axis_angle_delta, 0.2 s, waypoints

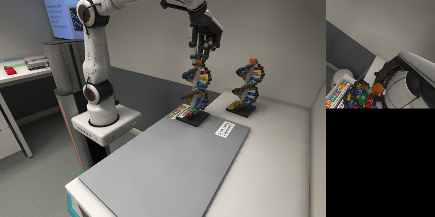R 502 228 1207, 1 0 -100, 4 100 0, 36, tips 21 38 177, 33 95 178, 9 95 178, -14 57 94, -30 55 85. Base. Camera 819 -453 1373, -52 70 -48, 80 59 -1

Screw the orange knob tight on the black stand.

position: 0.1 0.1 0.0; rotation: 0.01 0.05 1.00 19.3; gripper: 3.6; thumb: 0.0 0.0 0.0; index: 0.0 -0.1 0.0; middle: 0.0 0.0 0.0; ring: 0.0 0.0 0.0; little: 0.0 0.1 -0.1
base: 0.0 0.0 0.0
